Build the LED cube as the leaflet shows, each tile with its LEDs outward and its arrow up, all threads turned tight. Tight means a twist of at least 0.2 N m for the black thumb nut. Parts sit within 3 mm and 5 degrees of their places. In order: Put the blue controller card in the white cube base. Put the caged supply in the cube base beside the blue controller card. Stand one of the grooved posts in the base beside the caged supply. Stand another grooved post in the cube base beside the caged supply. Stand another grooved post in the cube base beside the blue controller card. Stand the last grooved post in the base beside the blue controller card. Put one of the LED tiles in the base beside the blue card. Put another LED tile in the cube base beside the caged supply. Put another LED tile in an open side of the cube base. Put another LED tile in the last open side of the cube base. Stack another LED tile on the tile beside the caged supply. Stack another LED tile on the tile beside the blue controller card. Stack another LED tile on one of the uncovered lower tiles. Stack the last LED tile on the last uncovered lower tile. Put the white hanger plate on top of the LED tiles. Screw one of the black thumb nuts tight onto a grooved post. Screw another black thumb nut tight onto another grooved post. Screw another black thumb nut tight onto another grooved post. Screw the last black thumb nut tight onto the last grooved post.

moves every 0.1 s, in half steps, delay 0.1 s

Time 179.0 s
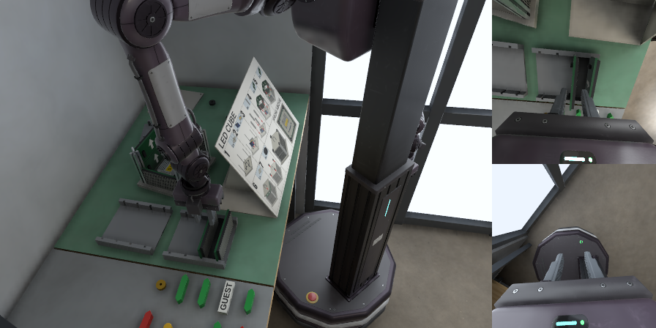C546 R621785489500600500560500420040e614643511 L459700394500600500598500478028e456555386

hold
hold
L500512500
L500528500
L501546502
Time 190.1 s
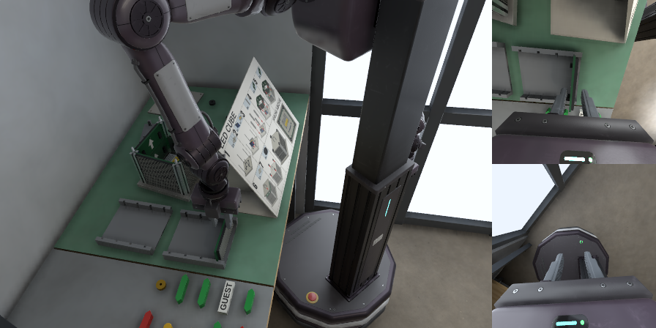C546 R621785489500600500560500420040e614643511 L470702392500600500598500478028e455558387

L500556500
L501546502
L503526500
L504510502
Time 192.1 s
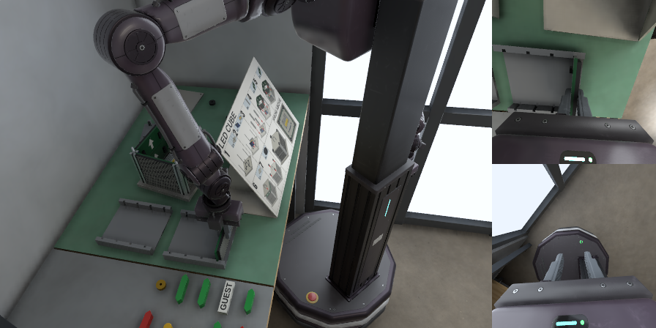C546 R621785489500600500560500420040e614643511 L470714392500600500598500478011e449571392

L501470502
L498448501
L493428505500496500500
L474424519500488500500e530418486
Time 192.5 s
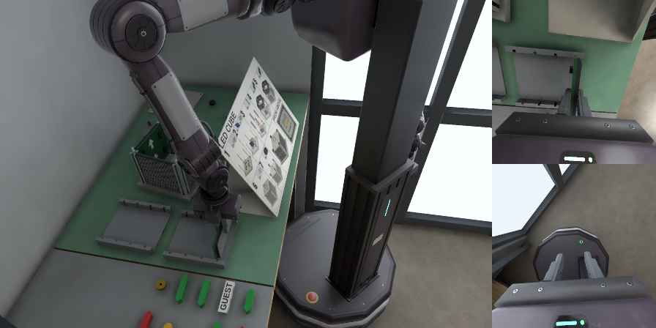C546 R621785489500600500560500420040e614643511 L469705392500600500598500478011e452564389

L454430535500478500500e534426488
L443428548500472500500
L440424560500468500500
L446422563500466500500
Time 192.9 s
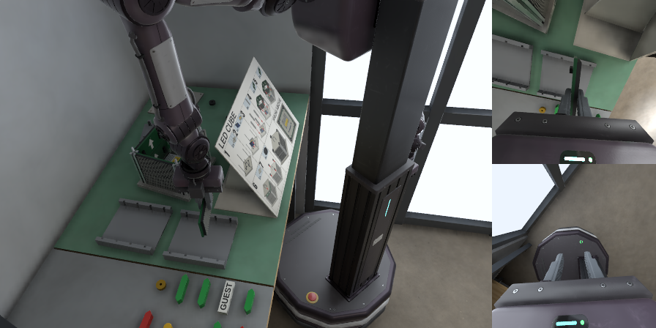C546 R621785489500600500560500420040e614643511 L459689400500600500600500496011e460547386

L454422567500466500500
L458426576500464500500
L463436585500460500500
L469460598500456500500
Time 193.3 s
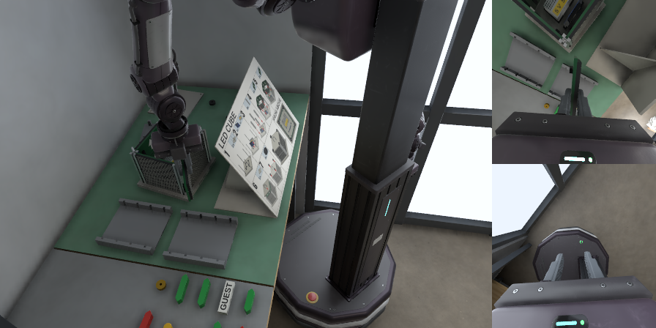C546 R621785489500600500560500420040e614643511 L448672416500600500597500524011e467538384

L474484609500454500500
L478498614500452500500
L482500613500452500500
L486500615500452500500
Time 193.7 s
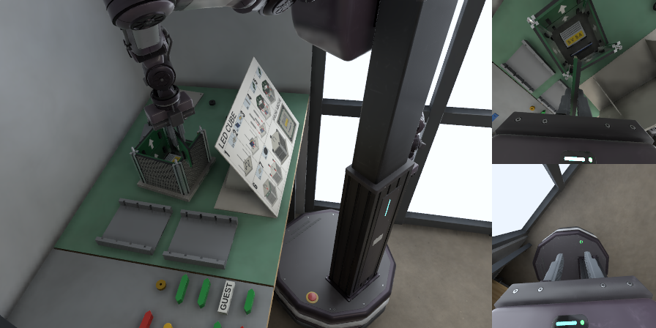C546 R621785489500600500560500420040e614643511 L442669440500600500583500556011e459548385

L489498616500452500500
L487498612500452500500
L485500606500454500500
L483500590501462502500
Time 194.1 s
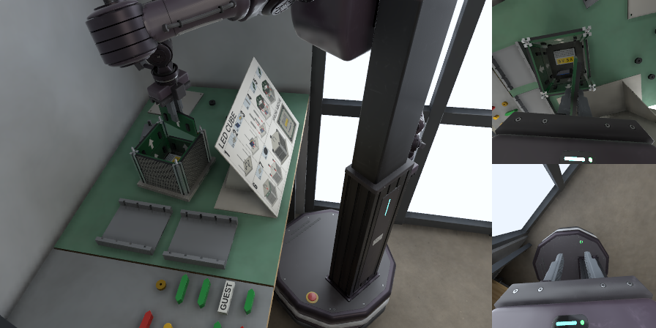C546 R621785489500600500560500420040e614643511 L438669465501600500557500582011e446570396

L484502568501470502500
L491518539498480501500e485530540
L497534517500490500500e493520525
L501534504
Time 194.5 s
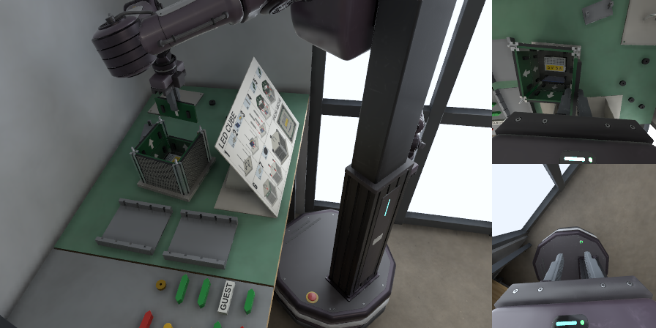C546 R621785489500600500560500420040e614643511 L435672479501600499540500592011e440582408

L503526498
L502512499
hold
hold
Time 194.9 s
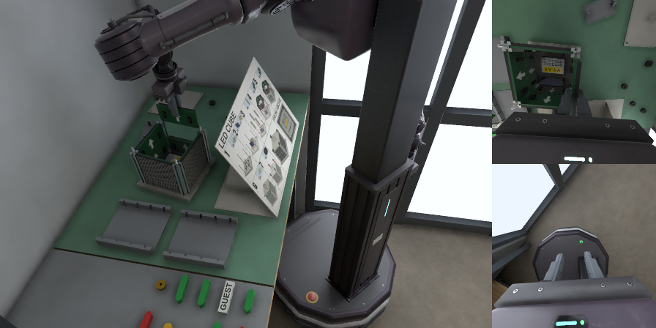C546 R621785489500600500560500420040e614643510 L435677479501600500539500592011e440585410

hold
L504498499
L504500499500500503500
L503504500
L503506500
